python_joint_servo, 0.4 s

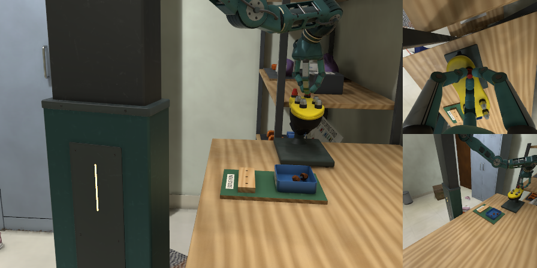R joints 50 47 51 40 -101 80, 486 -367 1014, 8 -7 -99, -57 -82 1, 11, tips 0 -14 153, 12 7 153, -12 7 153. Torso joints 814. Base. Camera -880 -432 1207, 93 28 -25, 29 -96 1
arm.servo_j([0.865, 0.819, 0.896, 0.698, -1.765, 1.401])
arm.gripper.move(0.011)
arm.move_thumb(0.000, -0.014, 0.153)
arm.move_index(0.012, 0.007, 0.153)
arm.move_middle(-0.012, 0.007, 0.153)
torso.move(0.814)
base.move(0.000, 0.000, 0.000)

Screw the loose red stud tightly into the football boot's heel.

arm.servo_j([0.859, 0.639, 1.224, 0.642, -1.457, 2.021])
arm.gripper.move(0.000)
arm.move_thumb(0.000, -0.001, 0.147)
arm.move_index(-0.001, -0.001, 0.145)
arm.move_middle(0.001, -0.001, 0.145)
